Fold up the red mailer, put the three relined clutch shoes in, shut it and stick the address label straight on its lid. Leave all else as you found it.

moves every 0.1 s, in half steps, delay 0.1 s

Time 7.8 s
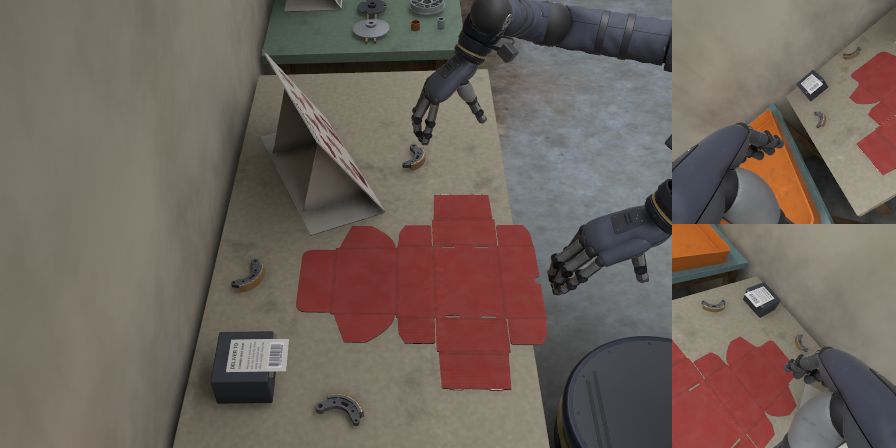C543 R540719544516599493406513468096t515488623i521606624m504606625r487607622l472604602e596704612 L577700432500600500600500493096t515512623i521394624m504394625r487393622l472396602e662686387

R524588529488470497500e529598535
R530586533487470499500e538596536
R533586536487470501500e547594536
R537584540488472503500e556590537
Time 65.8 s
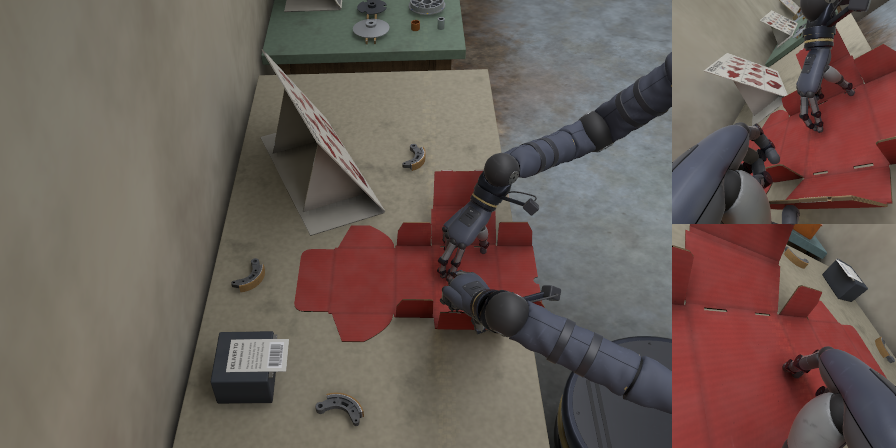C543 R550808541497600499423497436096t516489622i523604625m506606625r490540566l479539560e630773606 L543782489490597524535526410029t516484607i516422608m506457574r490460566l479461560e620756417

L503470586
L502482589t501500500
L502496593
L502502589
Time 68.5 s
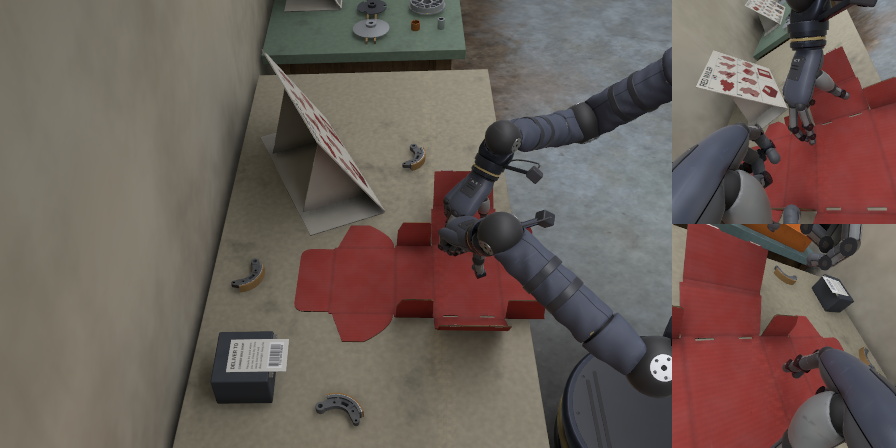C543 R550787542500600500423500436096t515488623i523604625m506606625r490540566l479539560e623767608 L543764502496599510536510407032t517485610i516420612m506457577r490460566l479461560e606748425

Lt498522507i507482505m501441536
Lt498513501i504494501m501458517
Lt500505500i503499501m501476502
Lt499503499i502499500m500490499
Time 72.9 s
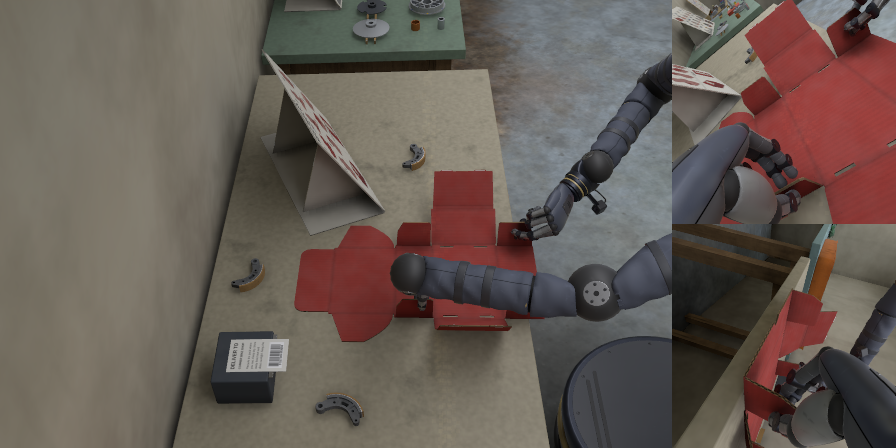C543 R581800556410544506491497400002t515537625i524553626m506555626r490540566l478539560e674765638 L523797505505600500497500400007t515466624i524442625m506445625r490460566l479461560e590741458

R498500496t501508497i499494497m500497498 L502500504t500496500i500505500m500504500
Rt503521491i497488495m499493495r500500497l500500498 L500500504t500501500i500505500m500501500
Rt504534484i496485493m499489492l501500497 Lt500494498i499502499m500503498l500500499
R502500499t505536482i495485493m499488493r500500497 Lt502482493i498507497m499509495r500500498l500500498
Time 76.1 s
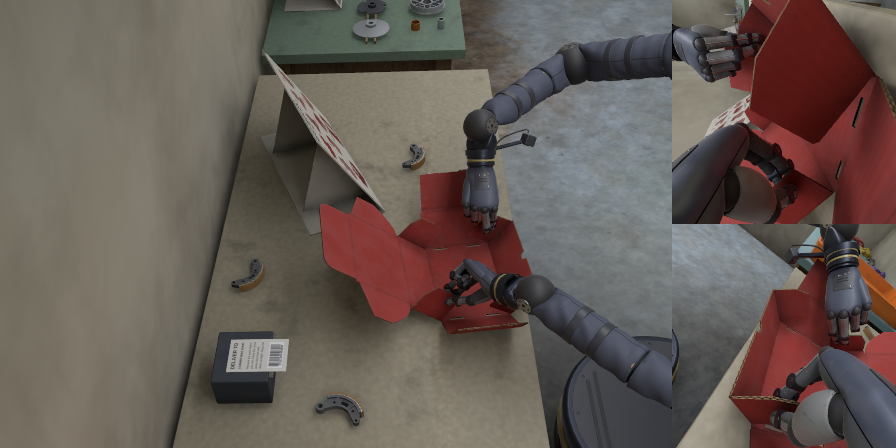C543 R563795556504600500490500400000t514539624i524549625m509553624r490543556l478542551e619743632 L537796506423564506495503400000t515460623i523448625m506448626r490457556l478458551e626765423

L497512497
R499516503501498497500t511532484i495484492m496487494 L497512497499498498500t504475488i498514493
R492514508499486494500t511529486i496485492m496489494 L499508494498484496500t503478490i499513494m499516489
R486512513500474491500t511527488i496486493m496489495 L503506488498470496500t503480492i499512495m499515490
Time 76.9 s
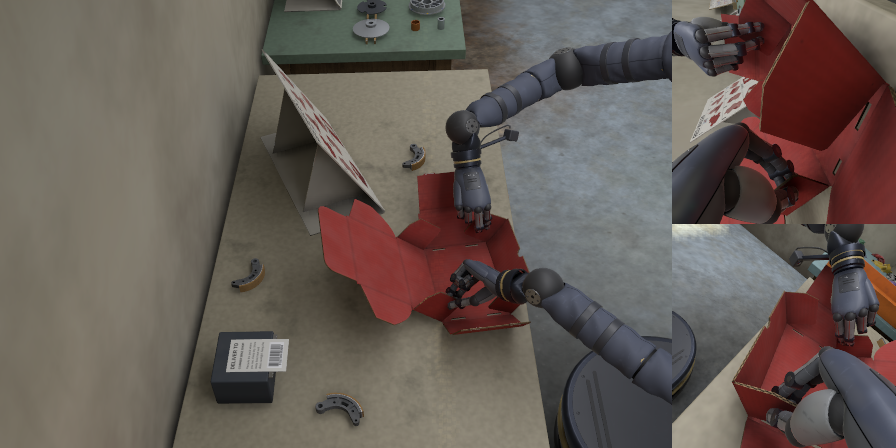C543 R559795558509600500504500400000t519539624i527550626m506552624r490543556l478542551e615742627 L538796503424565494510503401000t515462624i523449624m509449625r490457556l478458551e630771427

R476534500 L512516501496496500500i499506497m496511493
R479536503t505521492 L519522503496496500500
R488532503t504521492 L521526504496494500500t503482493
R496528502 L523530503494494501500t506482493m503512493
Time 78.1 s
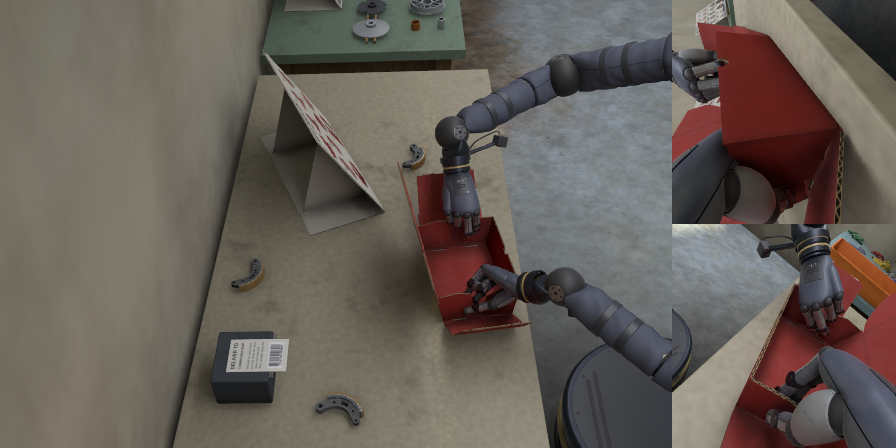C543 R554798557509600500504500400000t518538625i524550625m506551623r490543556l478542551e611743621 L547803505423562485517498402000t512462624i523449624m506450623r490457556l478458551e641778432

hold
hold
Rt503520492i498486494m500495497
hold
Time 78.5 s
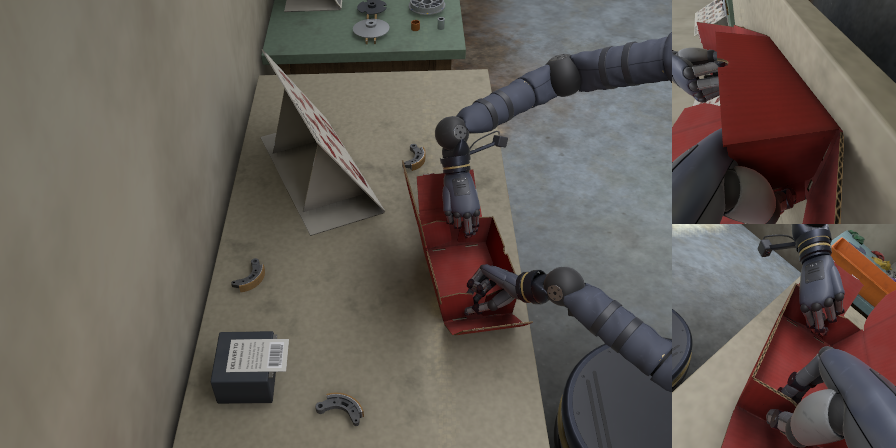C543 R554799557509600500504500400000t518538625i520550625m506551623r490543556l478542551e611743622 L547803505424563485517497402000t512462623i523449624m507450624r490457556l478458551e641778432

Ri500487494 L498522495
R503514501501496502500i501488495m499495498 L494506492505504498500
R504508500501494502500t503519493i500487494 L491488489511508495500
R504508500501496502500t502519493i497485493 L484480489509506496500
R504510500500498500500 L484486494
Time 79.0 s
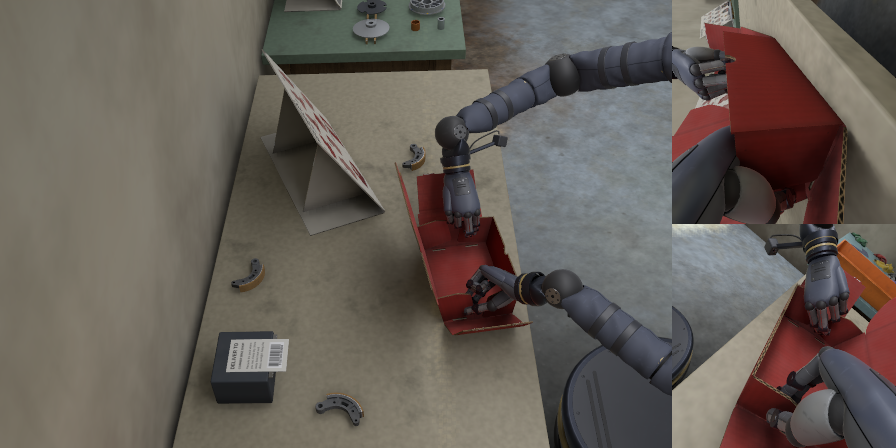C543 R554798558508600501507500400000t519539624i523551626m506552624r490543556l478542551e611743622 L547801504425565490514501401000t512462623i523449624m507449624r490457556l478458551e639775428

Rt499519493i493484493m500494497 L488496499
R501514502500500496500
R499516503
R499518503t498521492i491484492m499497498 L497504499
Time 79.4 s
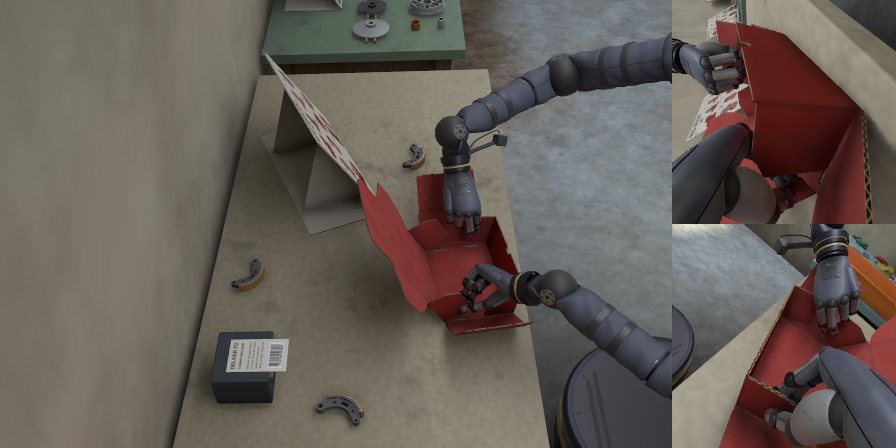C543 R554798557508600500508500400000t520537625i528549625m506550623r490543556l478542551e611743621 L545799503425566491513502401000t512462623i523450624m507449625r490457556l478458551e636774427

R499520503 L500506500t505481493i499505498m498510495
R499522503 L503508501498498501500
Rt499520492i494485493m500495497 L504512500496496502500
R501520502 L507514501496496502500
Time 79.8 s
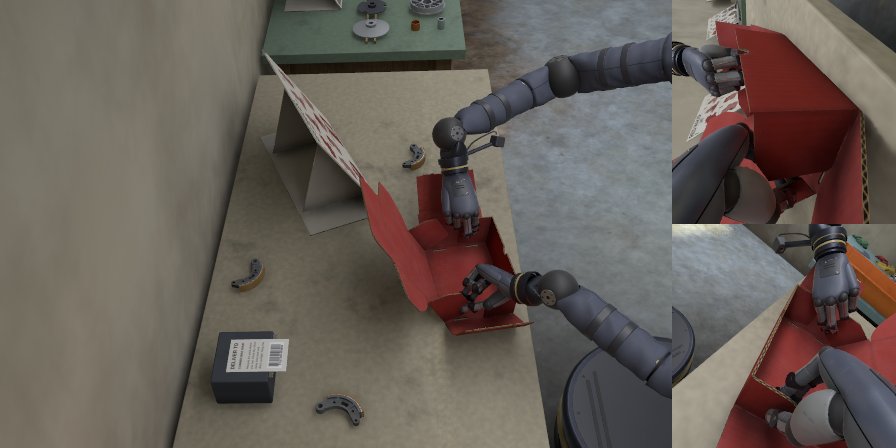C543 R553799557509600500508500400000t519538625i525550625m506551623r490543556l478542551e611743620 L545799503425565491514502401000t512462623i523450624m507449625r490457556l478458551e637774427

L510518502496494502500
R502520504 L510520502494494501500
Rt498520493m499496498 L510524502494494501500
L507526501494494501500
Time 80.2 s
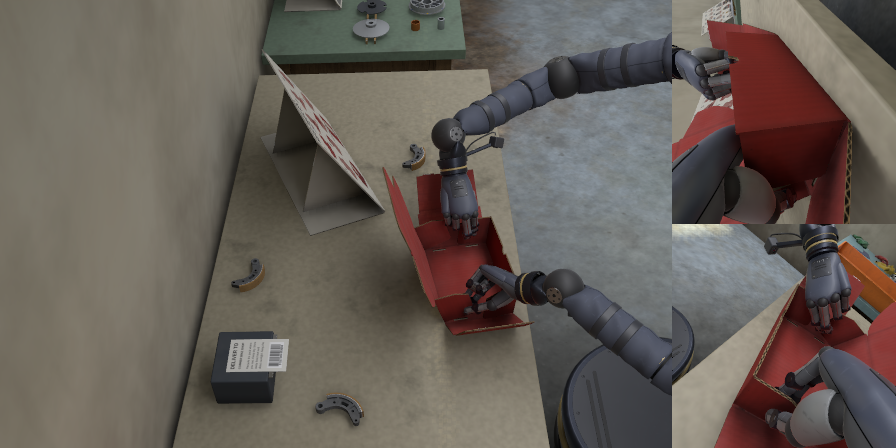C543 R553799557509600500508500400000t519538625i526550625m507551623r490543556l478542551e610743620 L547802504424564487517500401000t512462624i523449624m507449624r490457556l478458551e640777430

L507526501496494500500
L506526499496496500500
R503520503 L504526498
L504526498496498500500
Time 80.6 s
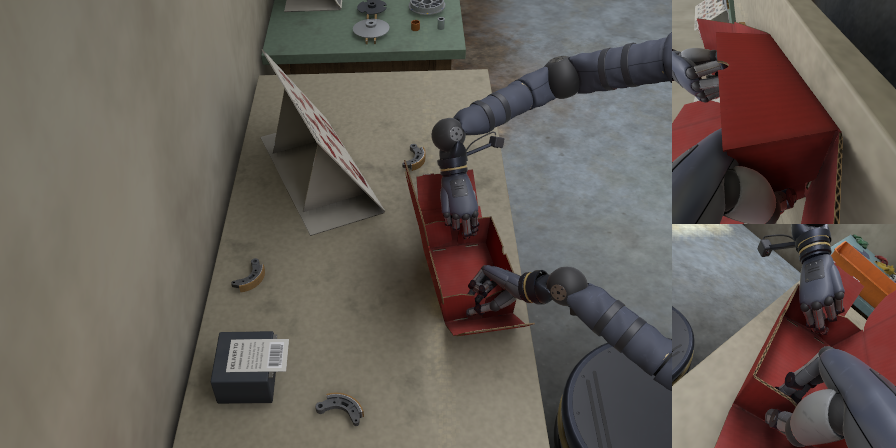C543 R553799557509600500507500400000t519538625i526550625m506551623r490543556l478542551e610743620 L548803504424562483520498402000t512462624i523449624m507450624r490457556l478458551e643779433

L504526498
Rt497519493
hold
hold
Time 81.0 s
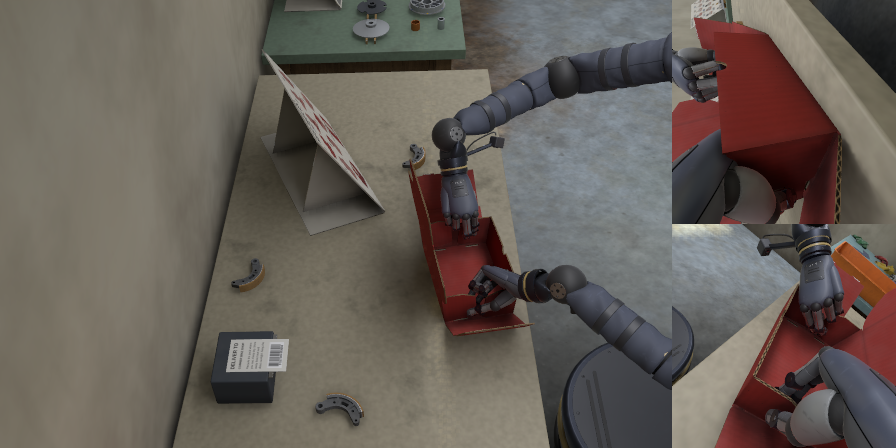C543 R553799557508600500507500400000t519538625i526550625m506551623r490543556l478542551e610744620 L548803504425563482521497402000t512462624i523449624m507450624r490457556l478458551e642779433

R498502501500500500500
hold
hold
hold
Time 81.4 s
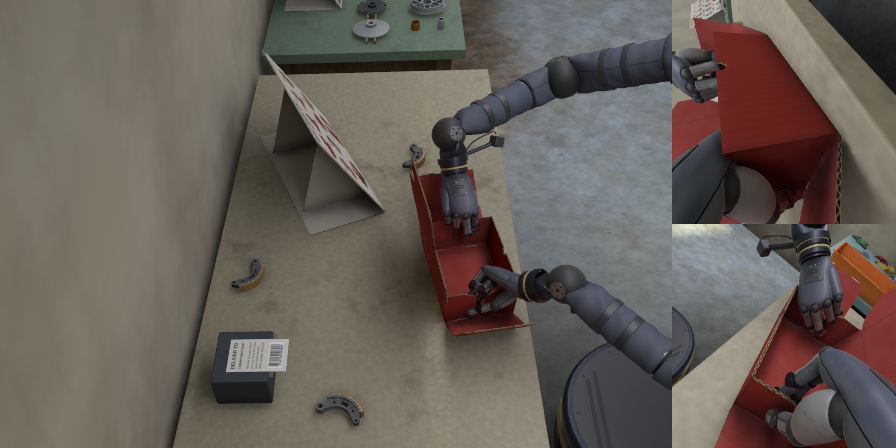C543 R553799557509600500507500400000t519538625i526550625m506551624r490543556l478542551e610744620 L548804504425564482521497402000t512463624i523449624m507450624r490457556l478458551e642779433

hold
R497502499
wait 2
R498502501
Rt497516495i494487494
Rt499506498i497495498m500498499
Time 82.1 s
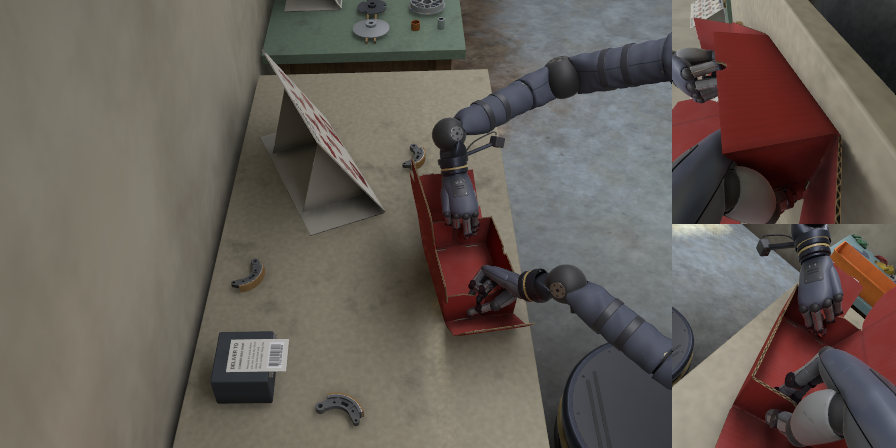C543 R553799557508600500507500400000t519538625i526550625m506551624r490543556l478542551e610744620 L548804504425564482521497402000t512463624i523449624m507450624r490457556l478458551e642779433

Rt500499500i499501500m500501500
Rt500499499i500502500m500503500
Rt500498500i501503500m500504500
Rt500497500i500504500m500505500
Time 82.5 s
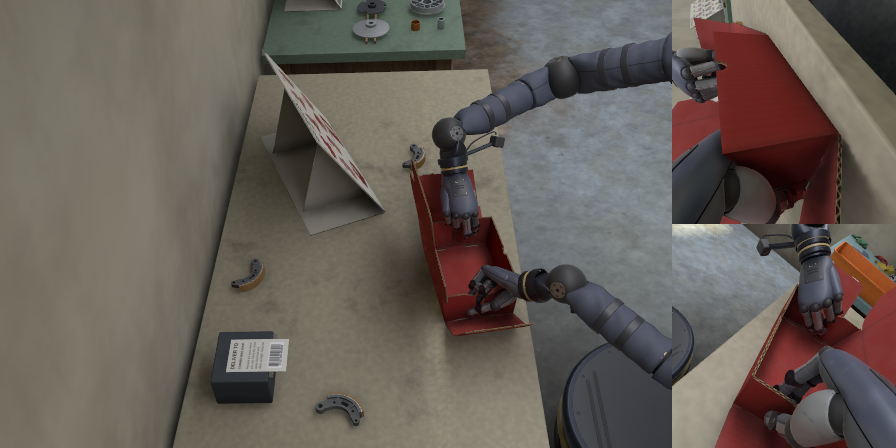C543 R553799557508600500507500400002t519535625i527552626m506553623r490543556l478542551e610744620 L548804504425564482521497402000t512463624i523449624m507450624r490457556l478458551e642779433

Rt498490500i500516500m500512501r500498503l500500502
Rt497491500i499513500m500511502r500498506l501498505
Rt497494499i499510499m500508501r500498506l500499503
Ri498504500r500500502l501498505
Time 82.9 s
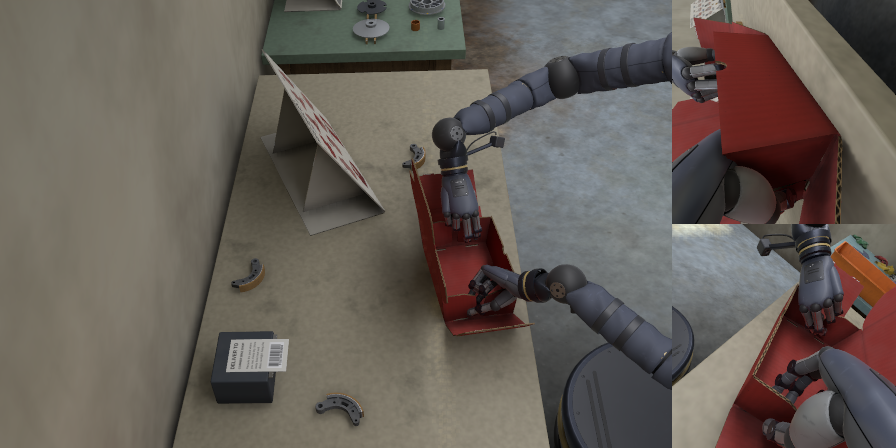C543 R553799557508600500507500400024t517526625i526565625m506565625r490541560l478541554e610744620 L548804504425564482521497402000t512463624i523449624m507450624r490457556l478458551e642779433

Rt498500499m500502500r500500502
Rr500500502
Ri499500500r500499503l500500502
Rr500500502
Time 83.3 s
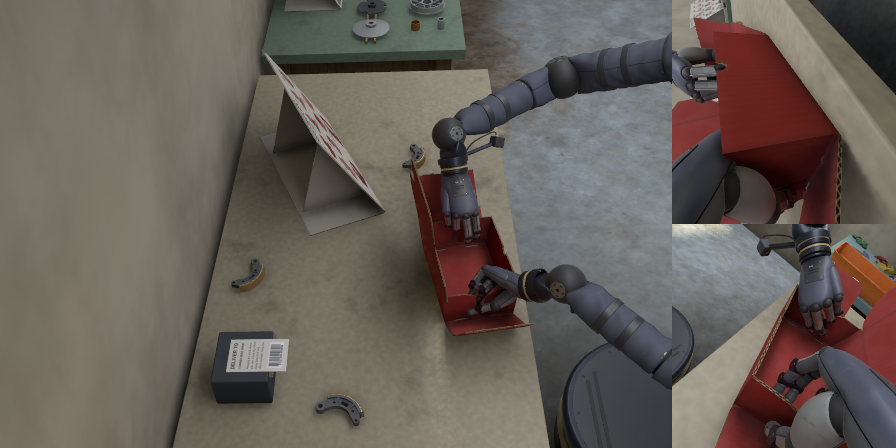C543 R553799557508600500508500400027t515526624i524568625m506567625r490540564l479539558e610744620 L548804504425564482521497402000t512463624i523449624m507450624r490457556l478458551e642779433

Rr500500502
R500498500502500499500
R501492502
R502470504500502500500
R499444503496504502500
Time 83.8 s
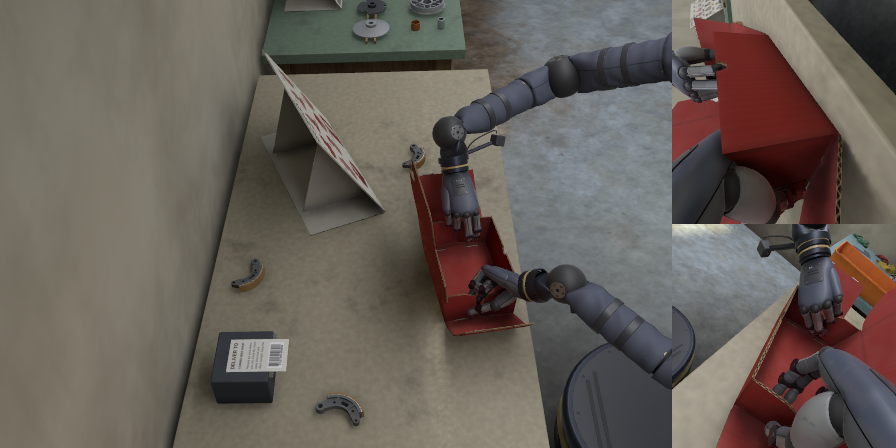C543 R553797557509600501507500400027t515526624i524568625m506567625r490540566l478539559e610743620 L548804504425564482521497402000t512463624i523449624m507450624r490457556l478458551e642779433

R496422502492516506500
R496412500484526509500
R496424502482528510500
R498446501484524509500e528490538
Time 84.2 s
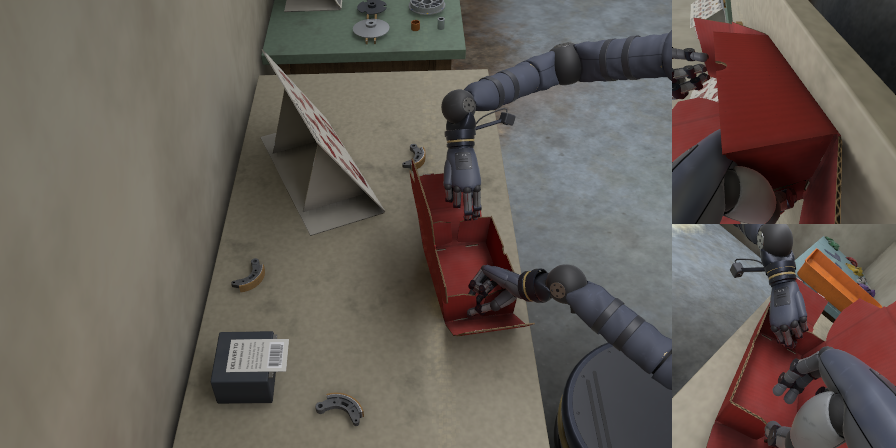C543 R553780557503600492494492400027t515526624i524568625m506567625r490540566l478539559e614740628 L548804504425564482521496402000t512463624i523449624m507450624r490457556l478458551e642779433

R497472499490514507500e517492523
hold
hold
hold
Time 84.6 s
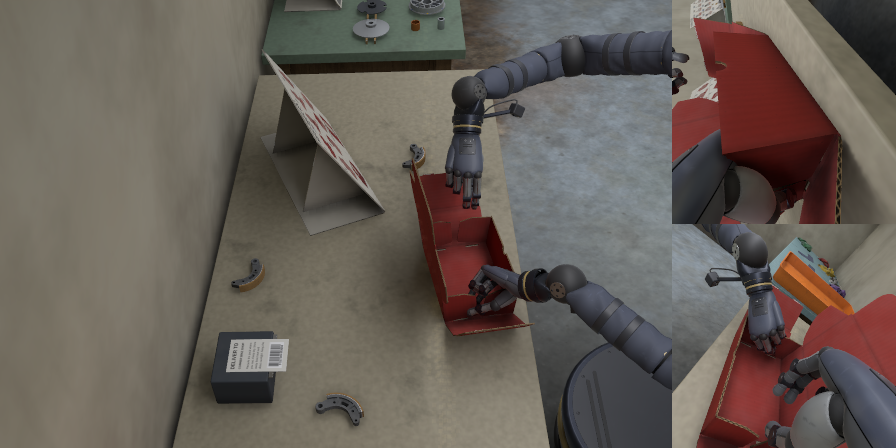C543 R553775557498599486486486402027t515526624i524568625m506567625r490540566l478539559e618738633 L548804504425564482521496402000t512463624i523449624m507450624r490457556l478458551e642779433

hold
hold
hold
R497504499
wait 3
Rt500499501i500501501
Rt500492502i500509502m500505501r500500503l501499501
Rt500479502i499519502m500518503r500499521l502496511
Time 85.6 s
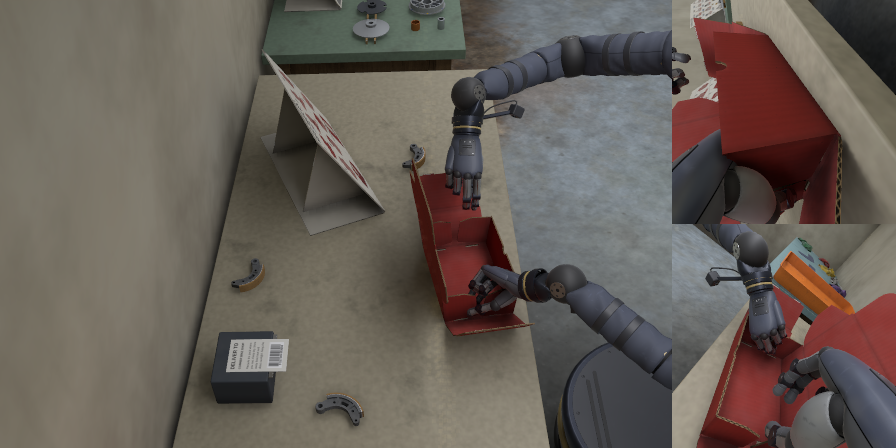C543 R553775557498599486486486402027t515526624i524568626m506567625r490540566l478539559e618738633 L548804504425564482521496402000t512463624i523449624m507450624r490457556l478458551e642779433

Rt500471500i498530499m499530502r498521548l500507535
Rt500472498i497528497m498525501r496557550l495539546
Rt500481497m498519498r497560531l491566528
Rm499511498r500539507l494551508
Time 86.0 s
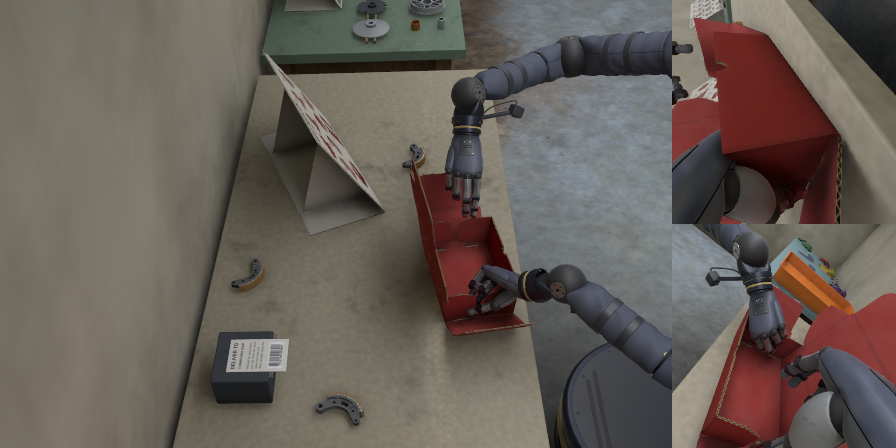C543 R553775557498599486486486402086t515496625i522599626m505595628r488561616l478548598e618738633 L548804504425564482521496402000t512463624i523449624m507450624r490457556l478458551e642779433

Rm500507498r501516498l498528494
Rr501509498l500509496
R497500508500504500500t500509501i500493500m500493499r500495499l500492504
R496498526497510499500t500516502i500488501m500488500r500489500l500491504
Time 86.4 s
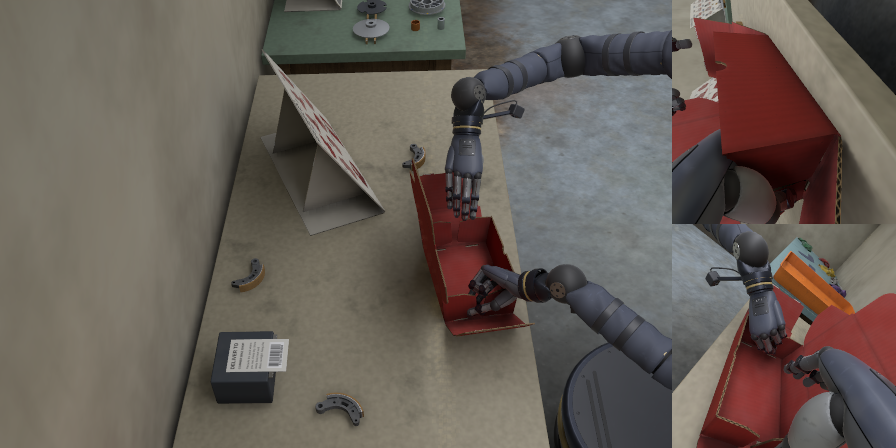C543 R553775557498599486486486402096t515488623i521604625m504606625r488603622l472602603e618738633 L548804504425564482521496402000t512463624i523449624m507450624r490457556l478458551e642779433

R494496551494516501500t500514501i500488500m500488500r500488500l500491504
R494494581490526502500t500505500i500496500m500495500r500495500l500498501
R495494603488532503500t500503500i500497500m500495500r500497500l500498501
R496496611487534506500t500502500i500499500m500499500
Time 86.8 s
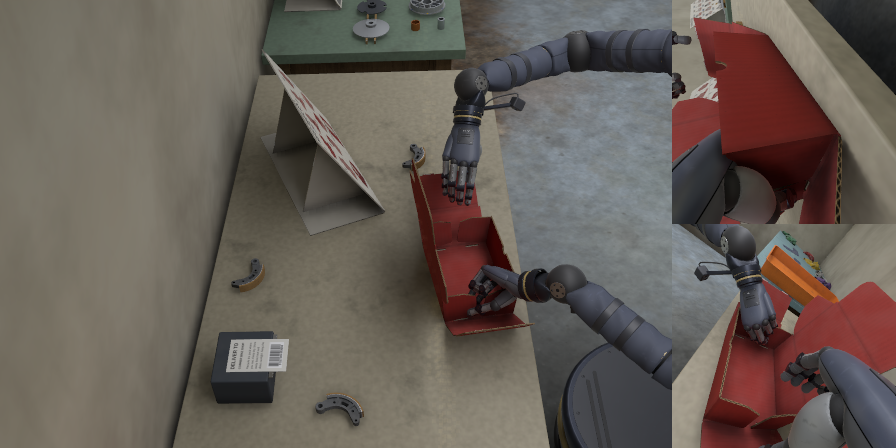C543 R552774567495598482474482405074t515503625i521591626m504594625r488592622l472592608e625738639 L548804504425564482521497402000t512463624i523449624m507450624r490457556l478458551e642779433

R494504610485530506500t500509500i500496500m500498500e571490547
R489516610482520508500t500501500i501500500
R488530601478510510500t500508500i500496500m500496500
R489546588478504510500t500496500i500501500m500498500
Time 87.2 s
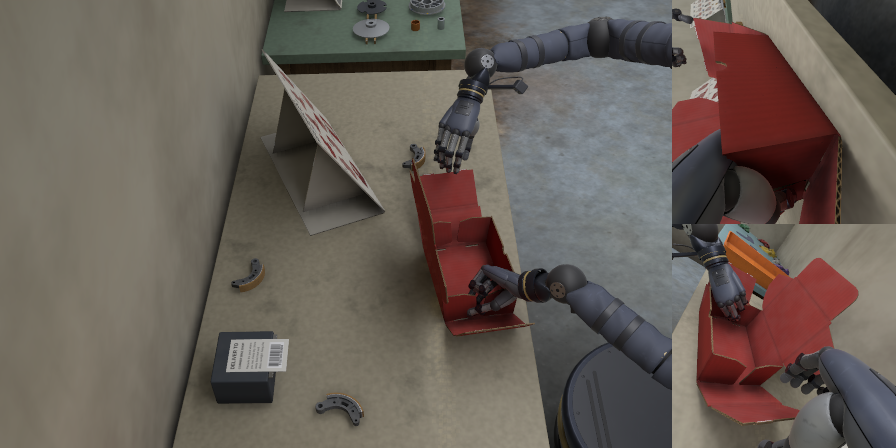C543 R550774591486595473457469415067t515508625i521589626m504591625r488590622l472591609e640737649 L548804504425564482521497402000t512463624i523449624m507450624r490457556l478458551e642779433

R491558563480502509500i500501500
R494566531488500507500
R496562506493500505500
R499546492
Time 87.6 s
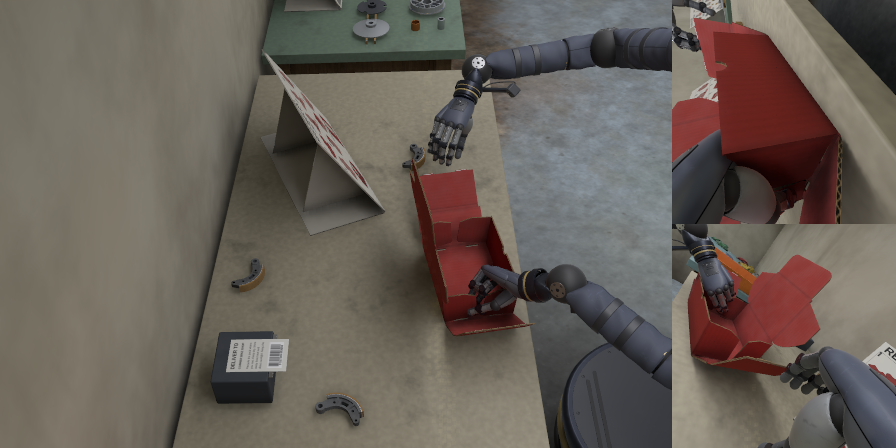C543 R549786605479589460457455422069t515505625i521589626m504589625r488590622l472591609e644744647 L548804505425564482521496402000t512463624i523449624m507450624r490457556l478458551e642779433

R500528476
R502510455500500500500e502502499
R504494439500498500500
R504484439500494500500
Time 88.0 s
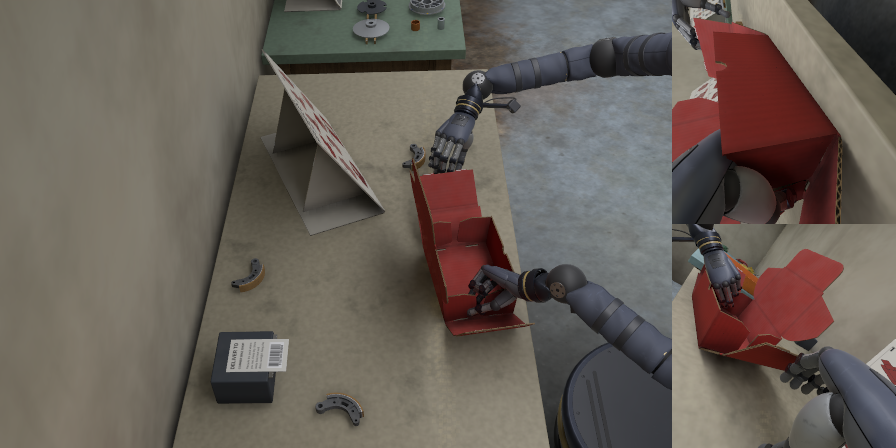C543 R549792600478588459458453422070t515505625i521589626m504589625r488590622l472591609e644748645 L548804505425564482521496402000t512463624i523449624m507450624r490457556l478458551e642779433

R502478440496490502500
R499470444495484502500
R498466446493478503500
R496470445490472502500
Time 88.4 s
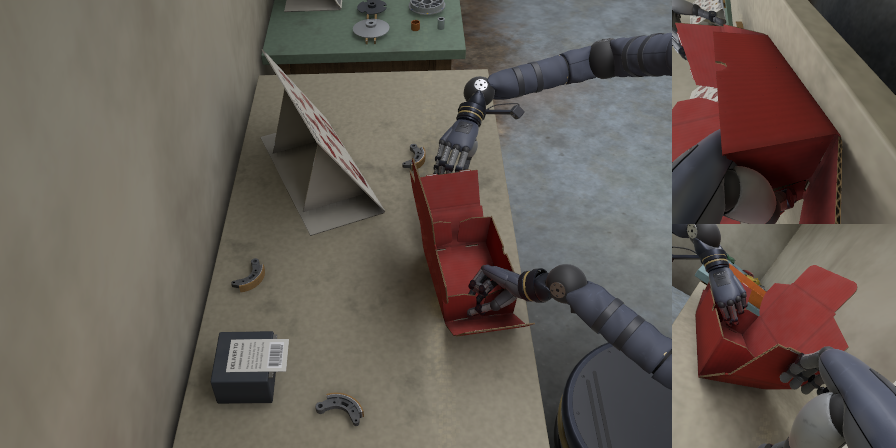C543 R550787587480587455464451420070t515505625i521589626m504589625r488590622l472591609e641748644 L548804505425564482521496402000t512463624i523449624m507450624r490457556l478458551e642779433

R493478440488468503500
R492488438488468503500e444510457
R492496438487468501500e443510451
R492504436487468499500e442512443
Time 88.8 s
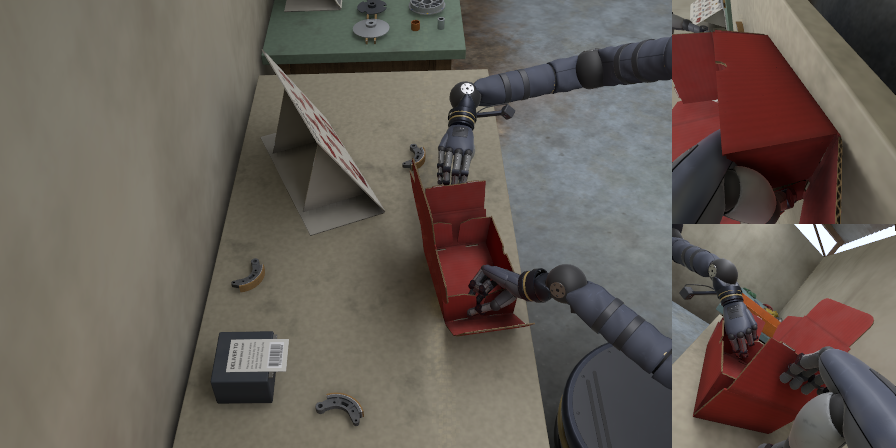C543 R550782574489583445484444419070t515505625i521589626m504589625r488590622l472591609e632751637 L548804505425564482521496402000t512463624i523449624m507450624r490457556l478458551e642779433

R493514435485468500500e443514435
R492522438485472500500i500501499e446512432
R495526443489480500500
R499526452494490501500
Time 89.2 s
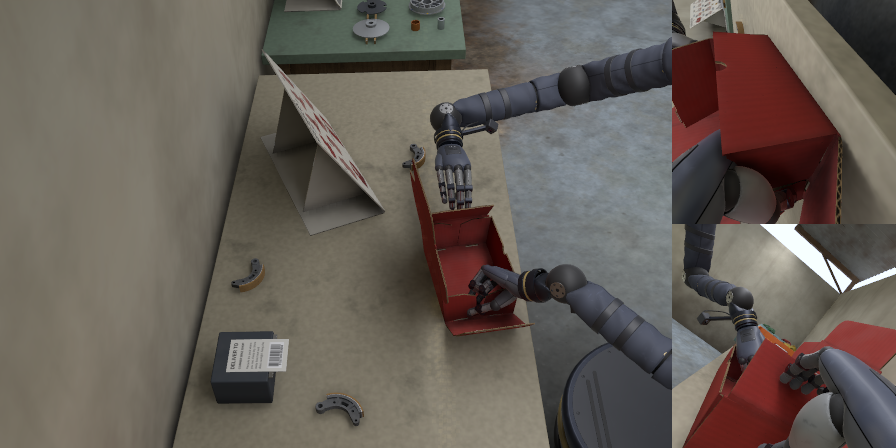C543 R549784561502576435502435424069t515504625i521588625m504589625r488590622l472591609e620753623 L548804505425564482521496402000t512463624i523449624m507450624r490457556l478458551e642779433

R501522467498496501500i500501500
R502514484
R498506495502500499500
hold
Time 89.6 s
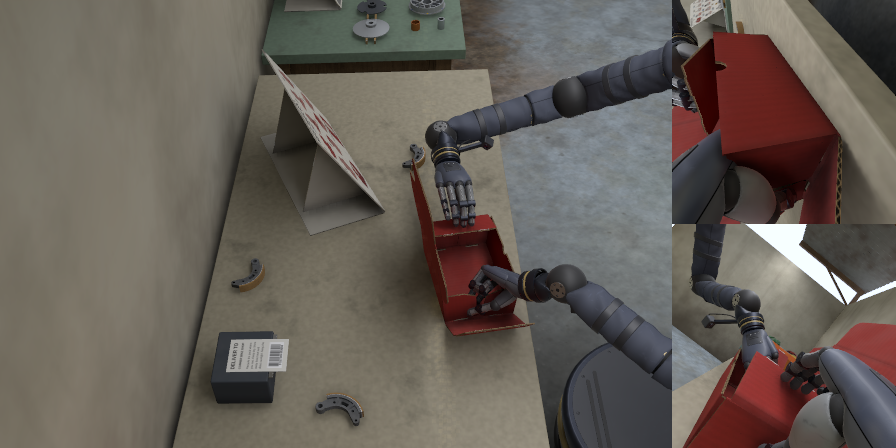C543 R550788553505574433507433426070t515504625i521590625m504589625r488590622l472591609e617755617 L548804505425564482521496402000t512463624i523449624m507450624r490457556l478458551e642779433

R497502499
R497506497507500501500t500506500i500491501m500493501r500493500l500493501
R495514489520500506500t500510499i500486500m500488500r500488500l500488501
R493520484533502510500t500510500i500487500r500488500l500489500
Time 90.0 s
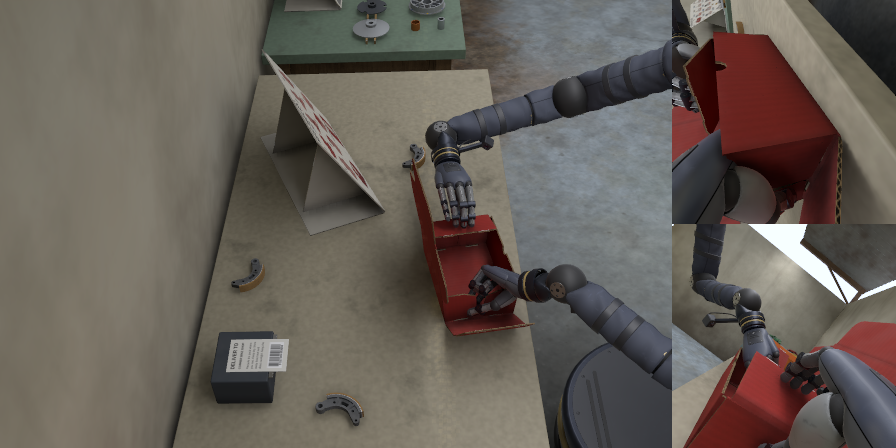C543 R550788553505575434507434425068t515506625i521588625m504589625r488588622l472589609e617755617 L549804505425564482521496402000t512463624i523449624m507450624r490457556l478458551e642779433

R492526486536502513500t500497500i500490500m500488500r500489500l500491499
R493532488534502513500t499504500i500499500m499500500r500496500l500498500
R492536491533502516500t500509500i500499500
R492536492533504516500t500511499i500498499m500501499r500499500l500499500e499486513
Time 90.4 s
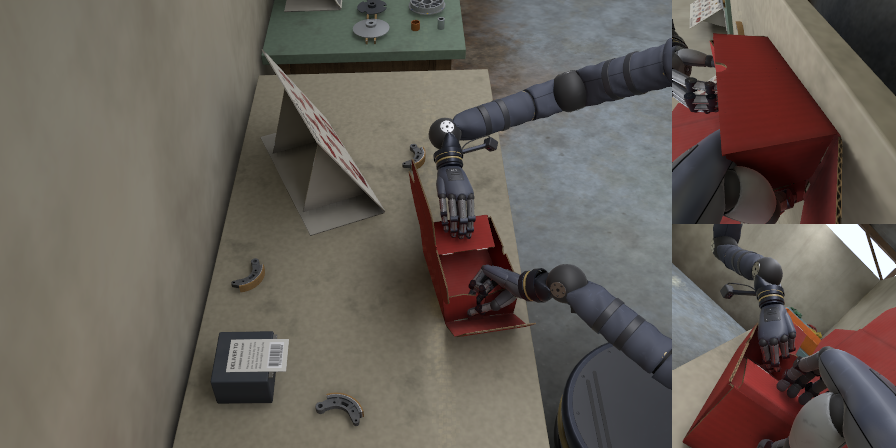C543 R548793551497589455511455411053t515509625i521576625m504577626r488574622l472576609e616753620 L549804505425564481521496402000t512463624i523449624m507450624r490457556l478458551e642779433

R495536493532506519500t500507499i500495499m500498499r500498500
R496534495529506520500t500505500i500495500m500497500
R496532495527506521500t500506500i500495500m500497500r500497500l500497500
R495526498523506523500t500507500i500495500m500496500r500497500
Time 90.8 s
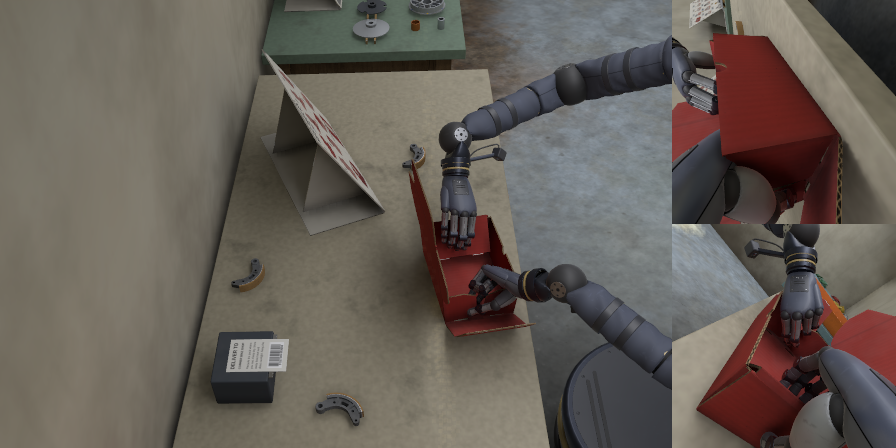C543 R547800552483596477512479403045t515515624i521574625m504577625r488573622l472575609e617750623 L549804505425564481521496402000t512463624i523449624m507450624r490457556l478458551e642779433

R494520501517504523500t500509499i500494499m500496499r500497500l500497500
R494514501510502518500t500510499i500494499m500496500r500497500l500497500
R496508500504502509500t500510499i500494499m500496500r500497500l501497500
Rt501511498i499495499m500496500r500497500l501497500
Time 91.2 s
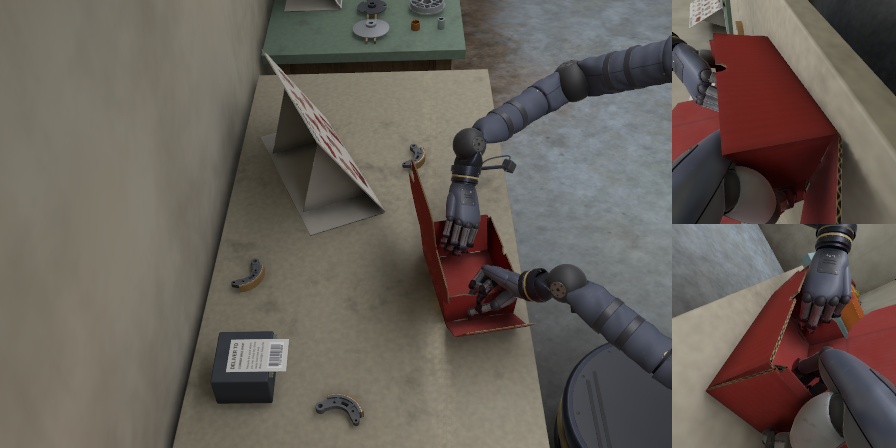C543 R546804552468594490511494401035t515520624i521568624m504573624r488570622l472571609e619750625 L549804505425564481521496402000t512463624i523449624m507450624r490457556l478458551e642779434

Rt501512498i499494499m500496499r500497500l500497500
Rt501513497m500496499r500497500l500497500
Rt501508499i500496500m500498500
Rt501505500i500498500m500500501
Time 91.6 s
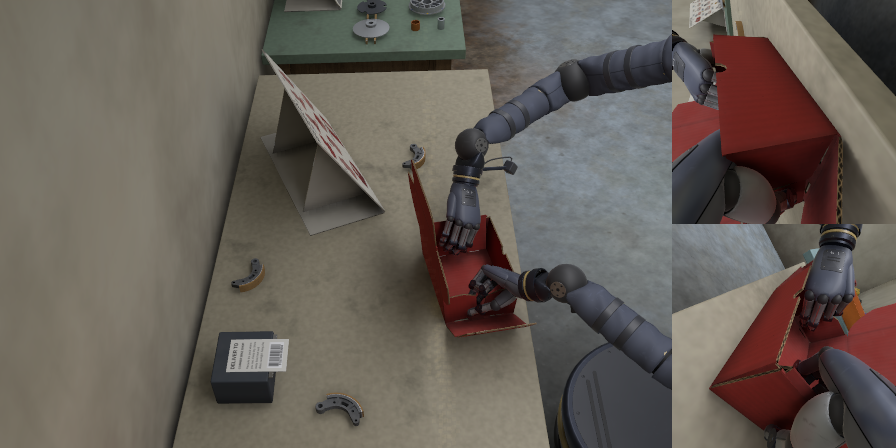C543 R545804553466594491510494401028t514524624i521566624m504568624r488566622l472568609e619750626 L549804505425564481521496402000t513463624i523449624m507450624r490457556l478458551e642779433

R498504496t502514497i500492498m500499500r500499500l500499500
R496510500t503517496i500491497m500498499
R494512501t503520495i500489497m500495499r500497500l500497500
R496508500t503518495i500489497
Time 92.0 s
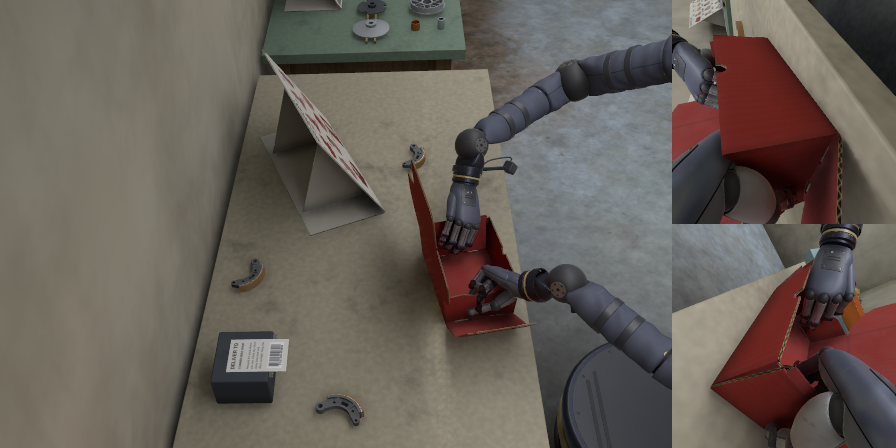C543 R545805553466594491510494401024t514526623i521564624m504566624r488564622l472566609e619750626 L549804505425564481521496402000t513463624i523449624m507450624r490457556l478458551e642779434

R497506499t503518495i499488497
R496506502t503519495i499487496m500496499r500496499l500499500
R496506502t503520495i499486496m500495499r500495498l500499500
R496506502t504521494i499486495m501494498l500498500
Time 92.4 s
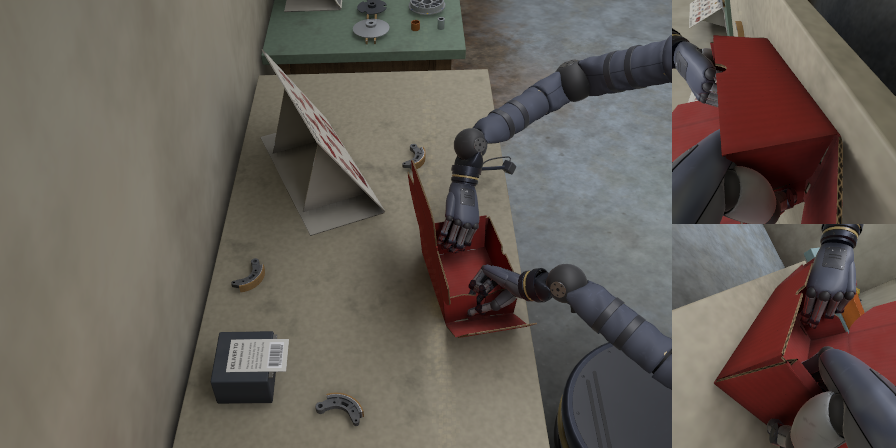C543 R545805554466594491510494401017t514530623i521562624m504563624r488562622l472563609e619750626 L549804505425564481521496402000t513463624i523449624m507450624r490457556l478458551e642779434

R496504502t504521493i499484495m501494498r500495498l500497500
R498504501t505522492i499484494m500493497l500497500
R498504501t505522492i499483493m500493497
Rt505522492m500492498r501495498l500498500
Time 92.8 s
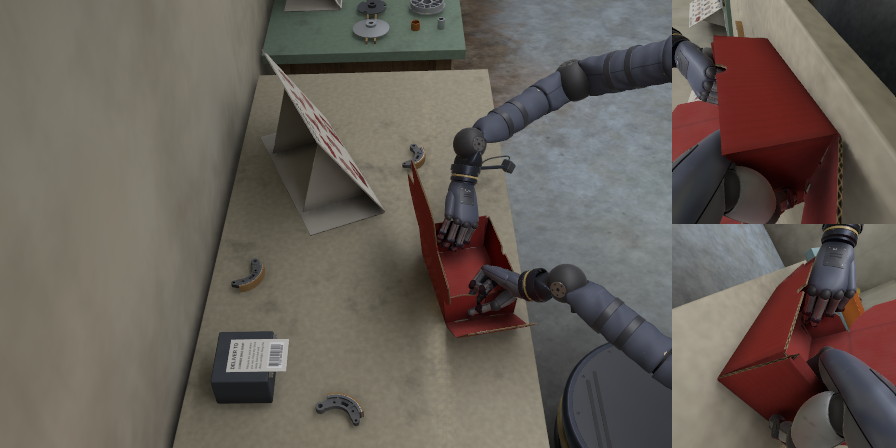C543 R545805555466594491510495401010t514534622i520559624m504560623r487560621l472560609e620750626 L549804505425564481521496402000t513463624i523449624m507450624r490457556l478458551e642779434

Rt505523491i500484493l501497499
R497502497t506524490i500483493m500493497
Rm500493496
R498502496t506523491l500498500
